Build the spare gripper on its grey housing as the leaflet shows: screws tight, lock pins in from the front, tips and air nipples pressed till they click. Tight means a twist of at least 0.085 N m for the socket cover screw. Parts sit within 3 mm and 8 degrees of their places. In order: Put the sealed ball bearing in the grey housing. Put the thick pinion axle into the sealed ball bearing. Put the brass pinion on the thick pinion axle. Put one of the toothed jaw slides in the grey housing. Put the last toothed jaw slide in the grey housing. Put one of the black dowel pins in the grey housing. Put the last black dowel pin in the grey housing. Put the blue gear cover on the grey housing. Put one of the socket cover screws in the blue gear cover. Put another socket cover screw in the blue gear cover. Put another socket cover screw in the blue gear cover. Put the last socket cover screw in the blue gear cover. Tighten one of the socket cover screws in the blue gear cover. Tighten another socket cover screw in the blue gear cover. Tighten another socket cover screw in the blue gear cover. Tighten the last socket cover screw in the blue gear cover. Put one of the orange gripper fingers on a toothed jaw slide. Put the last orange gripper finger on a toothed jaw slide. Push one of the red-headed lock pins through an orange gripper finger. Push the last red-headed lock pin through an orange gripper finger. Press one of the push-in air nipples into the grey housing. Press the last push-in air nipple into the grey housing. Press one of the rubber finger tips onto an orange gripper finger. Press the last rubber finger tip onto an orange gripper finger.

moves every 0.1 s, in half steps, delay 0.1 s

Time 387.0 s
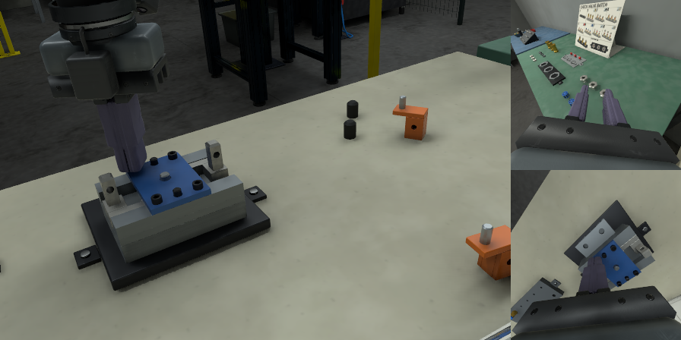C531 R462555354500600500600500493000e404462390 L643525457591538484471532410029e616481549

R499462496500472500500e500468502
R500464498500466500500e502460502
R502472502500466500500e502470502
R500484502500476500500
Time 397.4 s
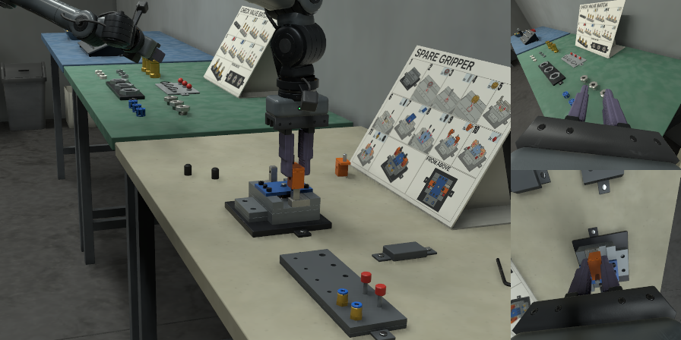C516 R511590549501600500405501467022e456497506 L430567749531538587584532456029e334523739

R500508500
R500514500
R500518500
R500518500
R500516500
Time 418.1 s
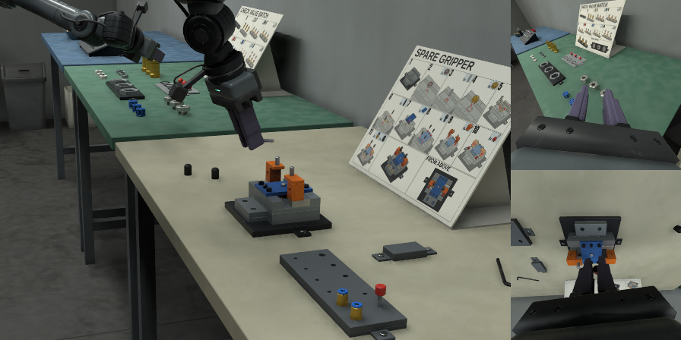C516 R493581560537591517455502589013e442495483 L430567749531538587584532456029e334523739

R486560532506516488500
R490554522
R494542514
R498528506
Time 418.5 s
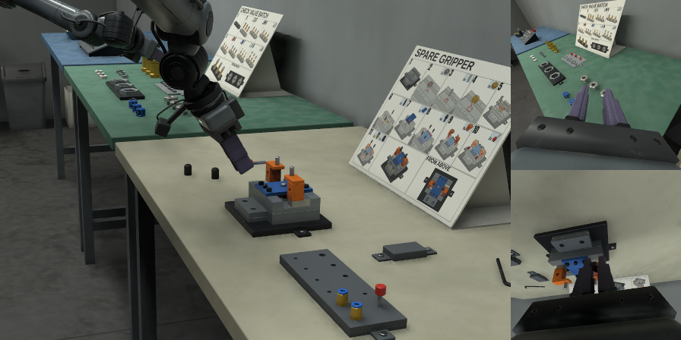C516 R490595568548587515468501595013e448501490 L430567749531538587584532456029e334523739

R498514502
R500506500
R500502500
hold
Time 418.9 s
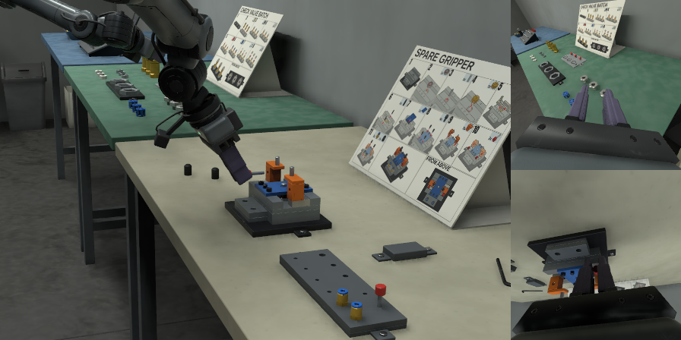C516 R490599569548586515468501595013e449503491 L430567749531538587584532456029e334523739

hold
R502500502
R504498504500500502500
R506498504
R508500502
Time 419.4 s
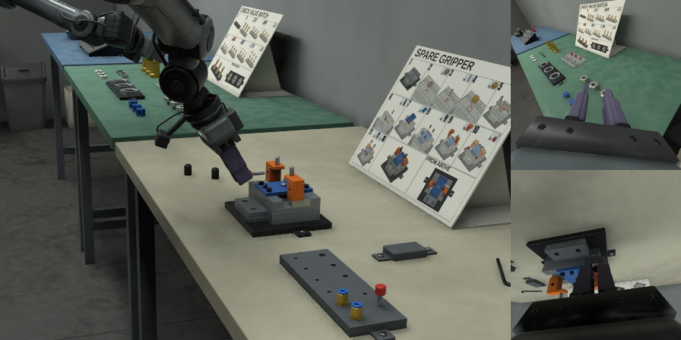C516 R490599569547587515468501595013e449503492 L430567749531538587584532456029e334523739

R506500502
R506500502
R506500502
hold
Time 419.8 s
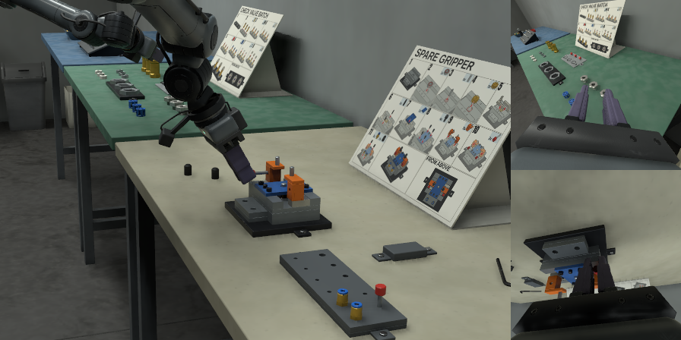C516 R492598569547587515468501595013e450503492 L430567749531538587584532456029e334523739

R502500500
R502500500
hold
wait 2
R508500504
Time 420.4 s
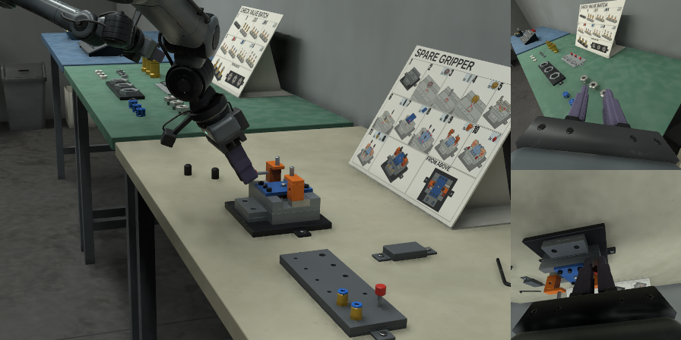C516 R492599570547587515468501595013e450503493 L430567749531538587584532456029e334523739

R514500506
R516500506
R516500506e506496510
R516500504e504490510
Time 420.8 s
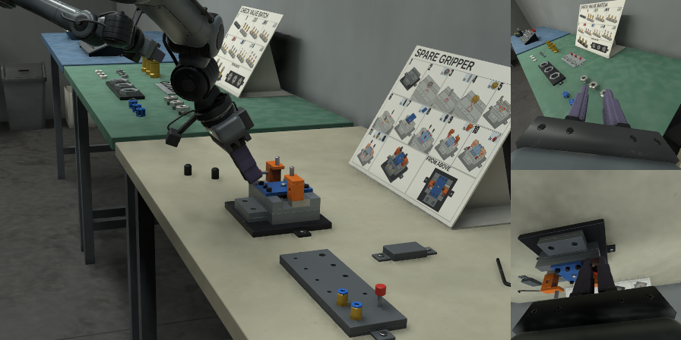C516 R495599571547587515468501595013e451503494 L430567749531538587584532456029e334523739

R514498504e506496508
hold
R502500502
hold
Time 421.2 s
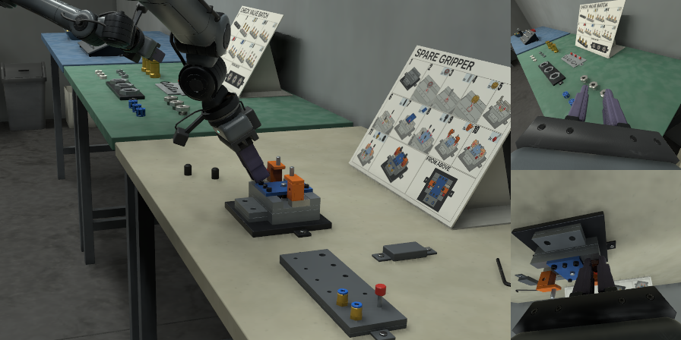C516 R497598571547587515468501595013e452502496 L430567749531538587584532456029e334523739

R500500500
R500500500502500500510
hold
R500500500500500500500
hold
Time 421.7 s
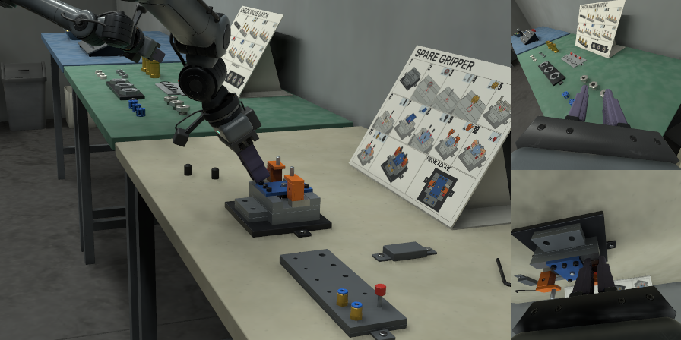C516 R497599571547587516468500595013e451502495 L430567749531538587584532456029e334523739

hold
hold
R498498500
R496490498
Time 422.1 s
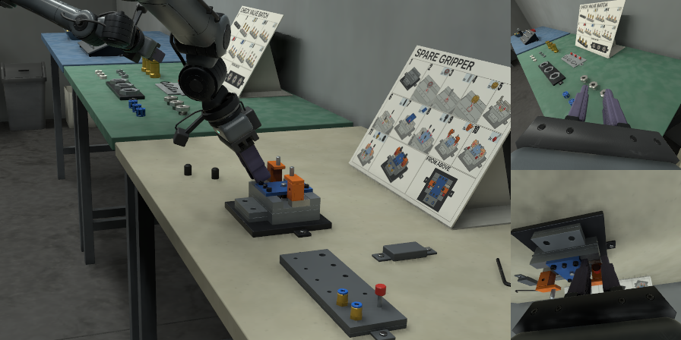C516 R497599572547587516468500595023e451502495 L430567749531538587584532456029e334523739

R496482498
R496484498
R496488498
R496492498
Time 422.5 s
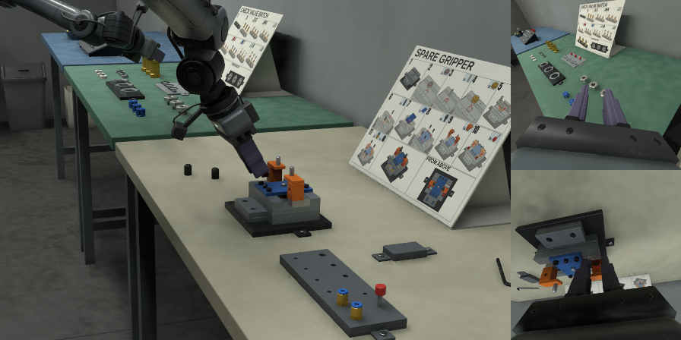C516 R497595571547587516468500595023e451501494 L430567749531538587584532456029e334523739

hold
hold
hold
R502486496500498502503
R504474488498492504500
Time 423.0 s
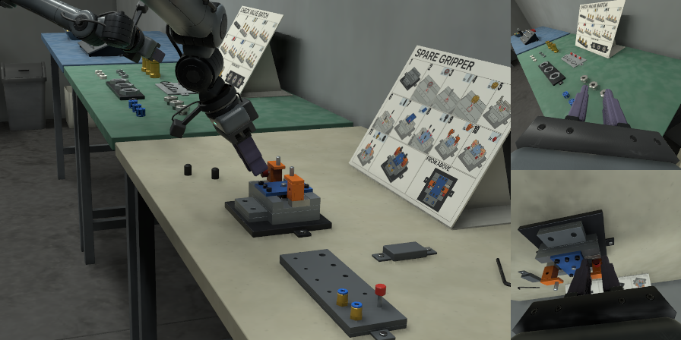C516 R496595571547587516468500595023e450501494 L430567749531538587584532456029e334523739

R508466472492480512500
R510464458488464522500
R515464438482450530500e482466482
R519468420476442534500
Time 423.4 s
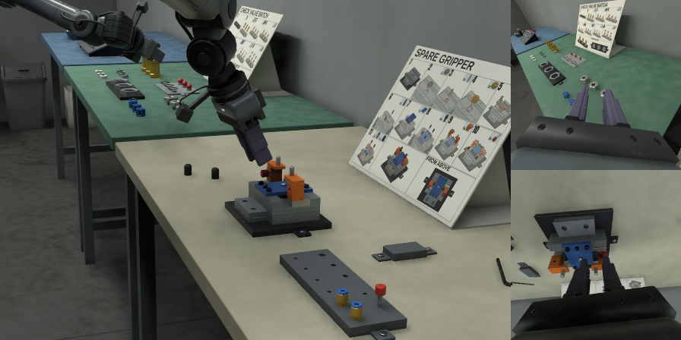C516 R498588566536592518453501588026e447497489 L430567749531538587584532456029e334523739

R525472408470436534500
R527480400464434532500
R529486396460434526500e533462566
R531490394458434520500e533464572
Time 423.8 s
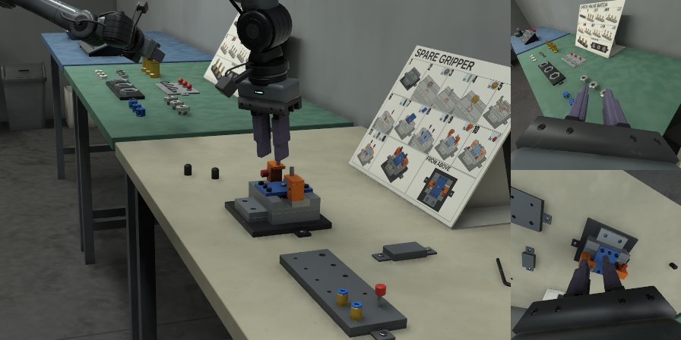C516 R503582546505600507418501557026e448490493 L430567749531538587584532456029e334523739

R535492390454434515500
R539494390454436509500
R541498390452436505500
R543502390452436499500
